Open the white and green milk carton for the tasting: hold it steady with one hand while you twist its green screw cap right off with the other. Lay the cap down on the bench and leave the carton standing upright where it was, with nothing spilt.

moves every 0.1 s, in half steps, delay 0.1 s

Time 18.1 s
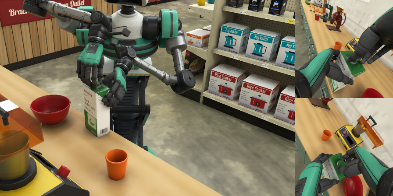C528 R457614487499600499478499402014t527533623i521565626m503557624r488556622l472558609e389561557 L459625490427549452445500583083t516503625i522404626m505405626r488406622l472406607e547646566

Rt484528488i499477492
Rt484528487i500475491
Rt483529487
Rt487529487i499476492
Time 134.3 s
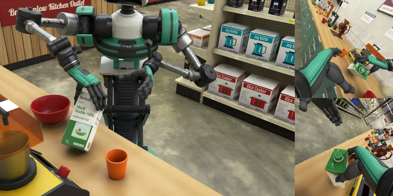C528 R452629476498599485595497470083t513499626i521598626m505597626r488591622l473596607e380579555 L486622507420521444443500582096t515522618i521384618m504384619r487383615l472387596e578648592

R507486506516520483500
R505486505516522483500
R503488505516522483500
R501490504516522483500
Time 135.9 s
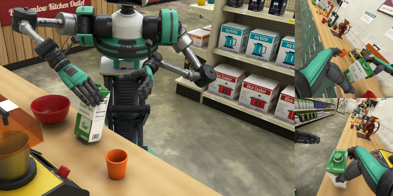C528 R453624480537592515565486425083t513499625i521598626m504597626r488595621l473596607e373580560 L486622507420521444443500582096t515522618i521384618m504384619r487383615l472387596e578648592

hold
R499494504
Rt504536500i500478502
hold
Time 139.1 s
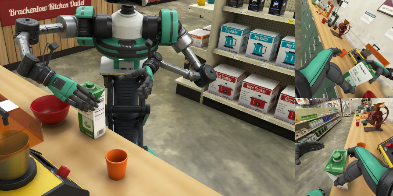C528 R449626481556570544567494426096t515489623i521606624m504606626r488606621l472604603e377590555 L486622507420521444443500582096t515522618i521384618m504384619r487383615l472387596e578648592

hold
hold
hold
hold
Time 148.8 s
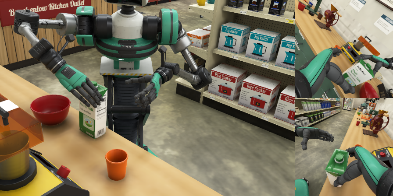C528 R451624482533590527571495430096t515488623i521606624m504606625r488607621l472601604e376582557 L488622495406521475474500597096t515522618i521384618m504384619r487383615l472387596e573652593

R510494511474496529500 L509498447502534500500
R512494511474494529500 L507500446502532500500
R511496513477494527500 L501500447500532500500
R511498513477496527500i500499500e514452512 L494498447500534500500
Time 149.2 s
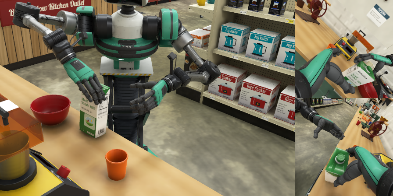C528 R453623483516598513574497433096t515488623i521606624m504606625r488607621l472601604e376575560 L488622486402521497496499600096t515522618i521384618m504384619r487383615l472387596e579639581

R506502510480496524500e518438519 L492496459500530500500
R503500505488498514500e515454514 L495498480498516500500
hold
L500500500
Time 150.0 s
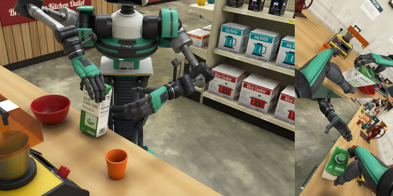C528 R454623485500600500576500435092t515490624i521596625m504599625r488599621l472594607e380564562 L487622479404521516516500599096t515522618i521384618m504384619r487383615l472387596e570638570

Rt500517503i500493501m500500501r500497500l500501500
Rt501535502i499481501m500498500
Rt502550497i499472500m500494500
Rt502541496i499473500
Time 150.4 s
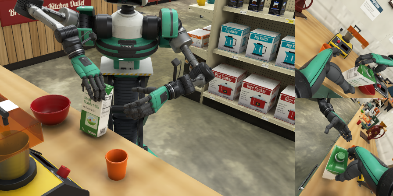C528 R454623485500600500576500435073t515506626i521595626m504593626r488593621l472595607e380564562 L487622479403521516516500599096t515522618i521384618m504384619r487383615l472387596e570638571

Rt503538493i500468498m500492499r500497500l500498501
Ri499466497r500496500l500496501
R500504500t505536492i499464497m500496499r500496500
Rt505534493i498466498r500496500l500497501
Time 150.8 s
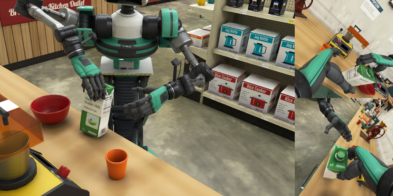C528 R454623485500600500576500435065t513510626i522597625m504583625r488590621l472591608e380564562 L487622479404521516516500599096t515522618i521384618m504384619r487383615l472387596e570638571

Rt505530494i498470499
Rt504524497i498473500m500502501 L500498500
R500502500t503516499i499477501m500504501
Rt502508500i499482501m500506501 L498498500
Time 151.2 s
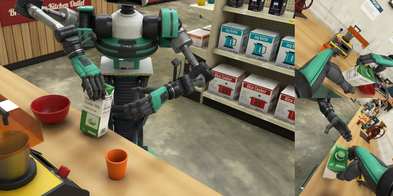C528 R454623485500600500576500435066t515509625i521597625m504583625r488587621l472589609e379564562 L487622479403521516516500599096t515522618i521384618m504384619r487383615l472387596e570638571

Rt502503500i499485501m500506500
hold
Rt501510500i499482501m500501500 L500498502
R500502502500500502500t501520499i500479500m500498500
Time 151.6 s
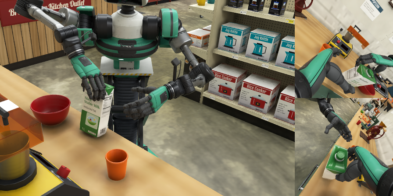C528 R454623485501600500576499435072t516505625i521594625m504590625r488587621l472589609e379565562 L487622479403521516516500599096t515522618i521384618m504384619r487383615l472387596e570638570

Rt501523499i500478500m500497500
R495502497504500499500t501523498i500477500m500496500
R490504489509500496500t501521498i499479500r500499500l500498500
R485504484512500493500t501519499i499480500m500499500
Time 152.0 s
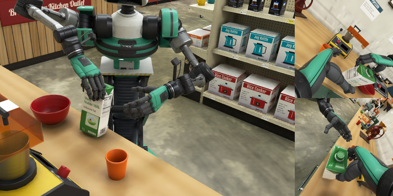C528 R453623484502600501576499435069t515506625i521595625m504586625r488587621l472589609e379565562 L487621479403521516516500599096t515522618i521384618m504384619r487383615l472387596e570638570

R484504482513500491500t501515499i499482500m500501500
R482506479513500491500t501509500i500484501m500503500
R484506480515498491500t501505500i500486501m500504500
R484506482515498491500t501504500i500488501
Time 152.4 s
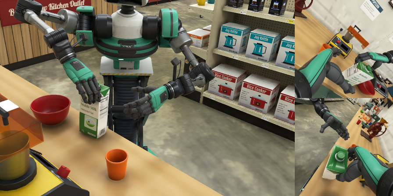C528 R450624481508599508576499435070t515506625i521595625m504586625r488586621l472587609e379569560 L487621479404521516516500599096t515522618i521384618m504384619r487383615l472387596e570638570

R485506484513500491500
R490504489508500494500t501510500i500487500m500499500
R497502497t501513500i500486500
hold
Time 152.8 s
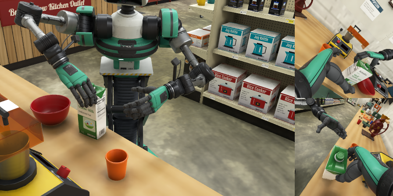C528 R448625478516597516576499435072t515503625i521593625m504589625r488586621l472587609e380574557 L487622479404521516516500599096t515522618i521384618m504384619r487383615l472387596e570638570

Rt501512500
Rt501509500i500489501
R500500500t500504500i500495500 L500500500
R499500498t500499500i500501500
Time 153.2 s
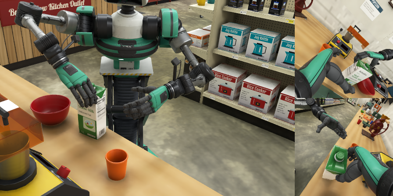C528 R448625478515598516576499435072t515504625i521593625m504588625r488586621l472587609e380574557 L487621479403521516516500599096t515522618i521384618m504384619r487383615l472387596e570638570

R499500498t500499500i500501500m500502500r500501500l500501500
R499500498t500498500i500502500m500503500r500503500
Rt500498500i500503500m500503500r500504500l500502500
Rt500495500i500505500m500505500r500506500l501503500
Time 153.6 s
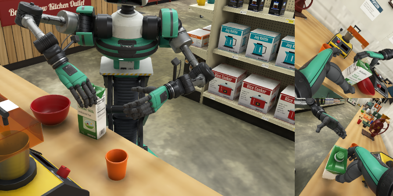C528 R447625478515598516576499435076t515502624i521595625m504590625r488588621l472588609e380574557 L487621479403521516516500599096t515522618i521384618m504384619r487383615l472387596e570638570

Rt500490500i499507500m500511500r500514500l500512495
Rt500490499i499511498m500512500r500511500
R496488491r500509500
R490472481i500503499r500505500l499507497
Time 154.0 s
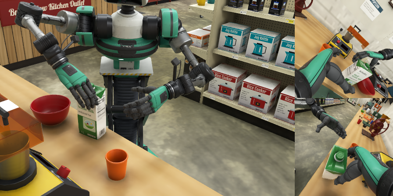C528 R447625477515598516576499435095t515492624i521603624m504601626r488600622l473596606e380574557 L487622479403521516516500599096t515522618i521384618m504384619r487383615l472387596e570638570

R487452476i500498501r500503500
R490436481
R496424491495494505500
R506420501490486508500
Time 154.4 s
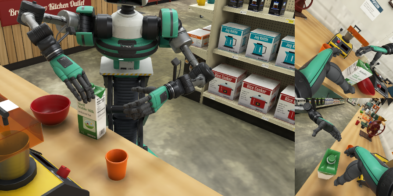C528 R445614473515598516576499435096t515490623i521605624m504604625r488605622l472603603e383572555 L487622479403521516516500599096t515522618i521384618m504384619r487383615l472387596e570638570

R514422512483478510500
R520426519480474514500
R521434524480474514500
R519446523483478510500
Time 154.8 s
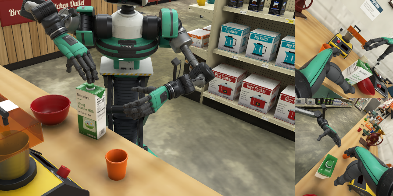C528 R447600474506600507584499446096t515490623i521605624m504604625r488605622l472603603e387566556 L487622479403521516516500599096t515522618i521384618m504384619r487383615l472387596e570638570

R513466515490486506500
R505486505497494503500
hold
hold
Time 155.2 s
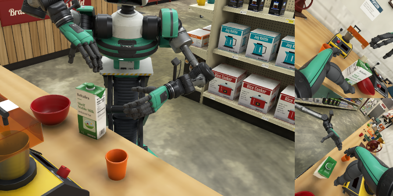C528 R450592477500600500590500456096t515490623i521605624m504604625r488605622l472603603e388563557 L487622479403521516516500599096t515522618i521384618m504384619r487383615l472387596e570638570

hold
hold
L480508489500512500500
L458518479502526500500t500497502i500503502m500502502r500502502l500503502
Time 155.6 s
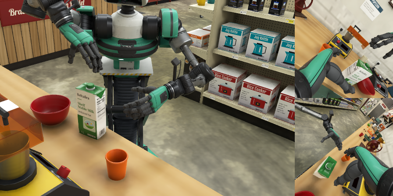C528 R450592477500600500590500456096t515490623i521605624m504604625r488605622l472603603e388563557 L487622479404521516517500599096t515522618i521384618m504384619r487383615l472387596e570638570

L438522477502534500500t500494503i500508505m500508505r500508505l500505504
L432524481500534500500i500505503m500505503r500507504l500505504
L429522489500534500500t500494503i500506503m500506503r500506503l499504503
L428518499500530500500i500504502m500504502r500504502
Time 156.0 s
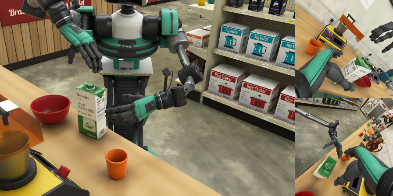C528 R449593477500600500590500456096t515490623i521605624m504604625r488605622l472603603e388563557 L474627475410521539540500592096t515517620i521390622m504390623r487390620l472393600e554634560

L430516510500518500500t500497502
L434516517t500498500m500501500
L446512520t500488503i500507503m500504501e492516506
L460506519t500497501i500501500m500501500
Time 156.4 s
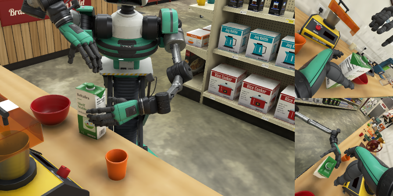C528 R449593477500600500590500456096t515490623i521605624m504604625r488605622l472603603e388563557 L460630478415520549550500586096t515512623i521394624m504393625r488393621l472395602e541630554

L479502511t500493502i500503501m500502501
Lt500505499i500496499m500498500
hold
Lt500497500i500501500m500502500r500503500l500502501
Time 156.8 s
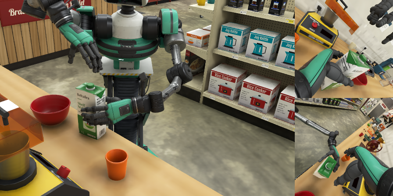C528 R450592477500600500590500456096t515490623i521605624m504604625r488605622l472603603e388563557 L456630480415520549550500587095t515507624i521398626m504395626r488393621l472395602e541632555

Lt500488501i500508501m500509500r500509500l500506504
Lt500490501i500511501m500511500r500512500l500508504
Lt500489500i500511500m500511500r500512500
Lt500489500i500510500m500511500r500512500l501507503
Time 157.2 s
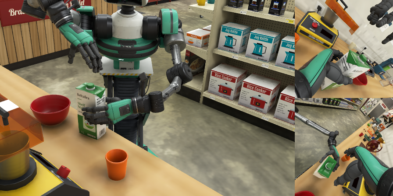C528 R450592477500600500590500456096t515490623i521605624m504604625r488605622l472603603e388563557 L456630480415520549550500587080t515500625i521406626m504404626r488404621l472404606e541632555

Lt500489500i500510500m500512500r500512500l500509502
Lt500501500i500510500m500512500r500512500l500512501
Lt500497500i500499500m500499500r500502500l500504500
Lt501482498i500504500m500499499
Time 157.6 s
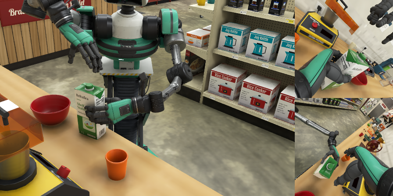C528 R450592477500600500590500456096t515490623i521605624m504604625r488605622l472603603e388563557 L456630480415520549550500587060t515493625i521418626m504418626r488419622l473417609e541632555

Lt502463493i500512499m500503499
Lt503457488i500520497m500509498
Lt502462489i499523497m500510499r500509499
Lt502461487i499529494m500516497l500505500
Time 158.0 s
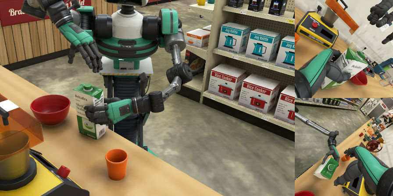C528 R450592477500600500590500456096t515490623i521605624m504604625r488605622l472603603e388563557 L456630480415520549550500587053t517483624i521415626m504415625r487415621l473414609e541632555

Lt501464489i500527495m501515497l500506500
Lt501468491i500521497m501512498r501507500
Lt500472493i500516498m501508499
Lt499479496i500512499m500506500r500503500
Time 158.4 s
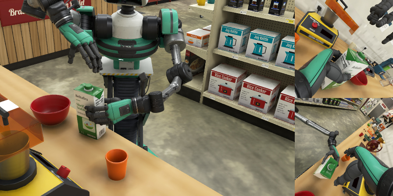C528 R449592477500600500590500456096t515490623i521605624m504604625r488605622l472603603e388563557 L456630480415520549550500587053t516486625i521417625m504417625r488418621l473419609e541632555

L502500500500498500500t499486498i500508500m500504500r500502500
L503500505498486500500t499488499i500506500m500503500r500503500
L506500510498472500500t499489499
L507500514498464500500t499483497i500509499
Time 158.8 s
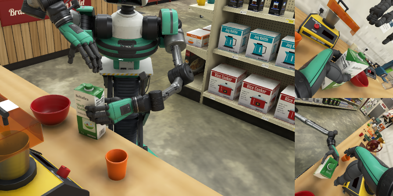C528 R449593477500600500590500456096t515490623i521605624m504604625r488605622l472603603e388563557 L456630480412521543544501590055t516488625i521417626m504417625r487418622l473419609e543634557

L509500515500462500500t500475495i500513498m500506499r500504500
L506500516500462500500t502468493i499515498m500507499r500505499
L504500515498464500500
L500500516498466501500t503470494
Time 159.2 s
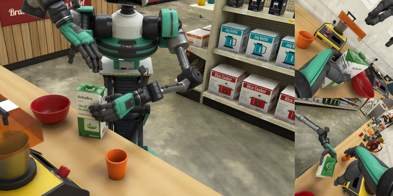C528 R450592477500600500590500456096t515490623i521605624m504604625r488605622l472603603e388563557 L457631482404522517518502598054t515487624i521418625m504417625r487418622l473418609e555641565

L498500518500468502500t502473495i500514499
L495500519500468502500t502475495i500513499m500506499
L494500517498466500500t501477496i500512499e462564546
L494500517498462500500t501478496m500505499e438572553
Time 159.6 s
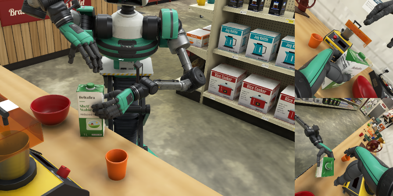C528 R450593477500600500590500456096t515490623i521605624m504604625r488605622l472603603e388563557 L457631485402521493494504600054t516487624i521418625m504418625r487418621l473419609e560645571

L495500513500462500500r501504500
L495502511500462500500e424556551
L496502509500462500500e430542543
L496502509500462500500t500477496r500504500e436530534
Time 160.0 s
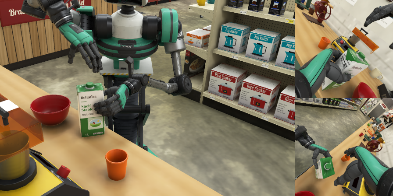C528 R449592477500600500590500456096t515490623i521605624m504604625r488605622l472603603e388563557 L456630487408520467467505594054t516487624i521418625m504418625r488418621l473419609e547658582

L494502509502462500500e440522528
L494502509502462499500e443514521
L492502506502462499500e447508514
L492502506500462500500e452502505
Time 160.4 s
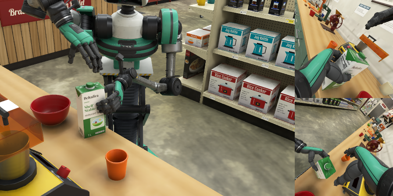C528 R450592477500600500590500456096t515490623i521605624m504604625r488605622l472603603e388563557 L456630488420521444443505582054t516487624i521418625m504418625r488418622l473419609e535663588

L492502506500462500500e457496498
L492502506502462499500e460490488
L490502506502462499500e460486480
L490502506500462500500t499476496i500513499m500506499e461482474
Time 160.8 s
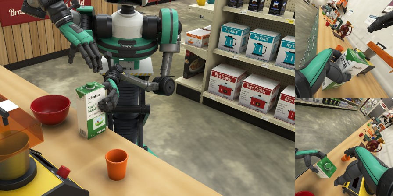C528 R450592477500600500590500456096t515490623i521605624m504604625r488605622l472603603e388563557 L456630489438520424424505564054t516487624i521418625m504417625r487418622l473419609e526663588

L491502504500464500500e463480473
L494500501500476500500e474484479
L498500500
hold
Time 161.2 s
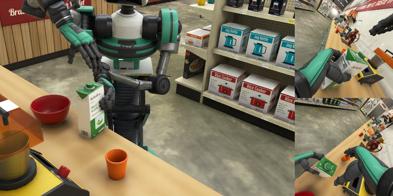C528 R449593477500600500590500456096t515490623i521605624m504604625r488605622l472603603e388563557 L454630489455520413412505547054t516487624i521418626m504418625r487418622l473419609e520659583

Lt498476495
hold
hold
Lt499486499i500507500m500503500r500502500
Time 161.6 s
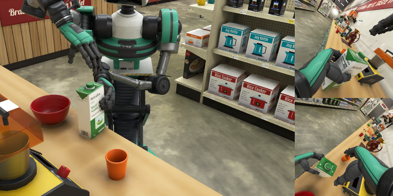C528 R449592477500600500590500456096t515490623i521605624m504604625r488605622l472603603e388563557 L455630489455520413412504547054t516487624i521418626m504418625r487418622l473419609e519659583

Lt500499500i500501500m500501500r500501500l500501500e506496491
Lt500501500i500499500m500499500r500499500l500499500
Lt500501500i500498500m500498500r500498500l500498500
Lt500501500i500498500m500497500r500497500l500497500
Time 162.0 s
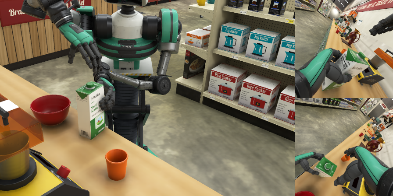C528 R450592477500600500590500456096t515490623i521605624m504604625r488605622l472603603e388563557 L455630489455520413412504547058t517490624i521416626m504417625r487418622l473419609e520659582

Lt500501500i500497500m500497500r500497500l500496500
Lt499508500i500492500m500493500r500492500l500492500
Lt498515499i500488500m500488500r500488500l500489498
Lt499516500i500486500m500484500r500484500l500488496
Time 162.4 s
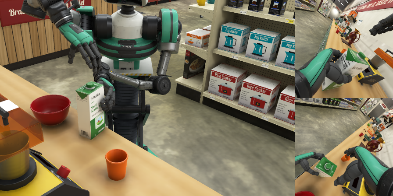C528 R450592477500600500590500456096t515490623i521605624m504604625r488605622l472603603e388563557 L455630489455520413412504547069t516495625i521410626m504411625r487411622l473410609e520659582

Lt499515498i500484497m500483499r500484499l500488494
L500500502t500514495i500484493m500483495r500483496l499483490
Lt500515493i500484491m500483492r500488495l499483488
Lt499514492i500486491m500487492r500488493
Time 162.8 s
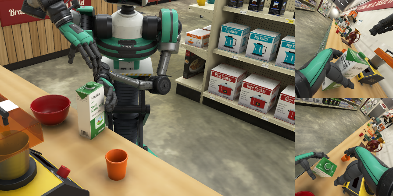C528 R450592477500600500590500456096t515490623i521605624m504604625r488605622l472603603e388563557 L455630489455520413412504547096t515513623i521392623m504392624r487392621l473398603e520659582

Lt500509495i500493495m500493496r500491494l499492494
Ll499494495
hold
Lt500500499e504496493
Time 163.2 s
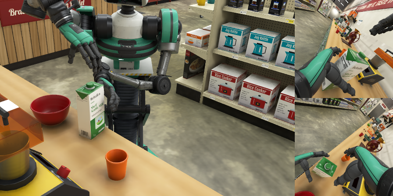C528 R450592477500600500590500456096t515490623i521605624m504604625r488605622l472603603e388563557 L455630489455520413412504547096t515526615i521380615m503379617r487379613l472384593e520659582

L501498502
L503498505502500500500e508496494
L504498507e503502503
L507498512e502508511
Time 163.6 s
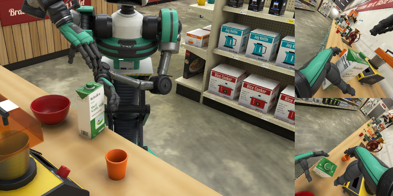C528 R449592477500600500590500456096t515490623i521605624m504604625r488605622l472603603e388563557 L455630490455520413412504547096t515526615i521380615m503379617r487379613l472383592e521658581

L512498519501500502500
L515496524503500505500
L517494525
L518496519501508502500
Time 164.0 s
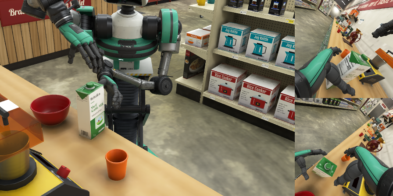C528 R449592477500600500590500456096t515490623i521605624m504604625r488605622l472603603e388563557 L458630494454521414412501547096t515526615i521380615m503379617r487379613l472383592e522660584

L523494508501524502500
L526496496501534502500
L526494488500538502500e579498499
L520496484500540500500e580490493
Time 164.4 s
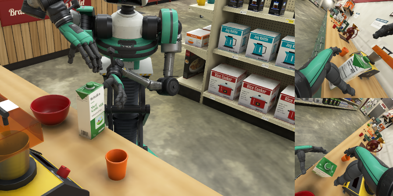C528 R449592477500600500590500456096t515490623i521605624m504604625r488605622l472603603e388563557 L461629495442521421420500559096t515526615i521380615m503379617r487379613l472383592e532663586

L519494482500540500500e579484488
L517496481500540500500e576478486
L515496479500538500500e577470482
L516494477500538502500
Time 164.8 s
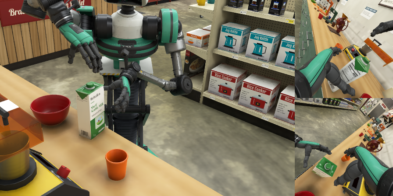C528 R449593477500600500590500456096t515490623i521605624m504604625r488605622l472603603e388563557 L464628492420521444443500582096t515526615i521380615m503379617r487379613l472383592e548660584

L514494477500540502500
L512496476500540500500
L510496476500540500500
L508494475500540500500
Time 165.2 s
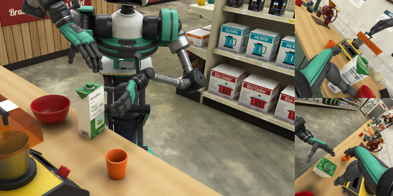C528 R450592477500600500590500456096t515490623i521605624m504604625r488605622l472603603e388563557 L465628488407521469468500595096t515526615i521380615m503379617r487379613l472383592e562651579

L506494475500540500500
L506494477500534500500
L509496480500522500500
L503496488500516500500
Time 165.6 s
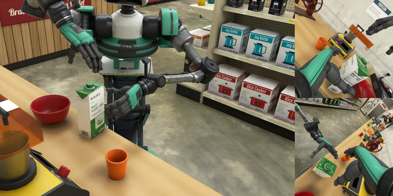C528 R450593477500600500590500456096t515490623i521605624m504604625r488605622l472603603e388563557 L466627485402520494494500600096t515526615i521380615m503379617r487379613l472383592e574632569

L498498491500514500500
L506498485500510498500e506428475
L508500483501510496500e497478489
L502500484500518498500e474546498
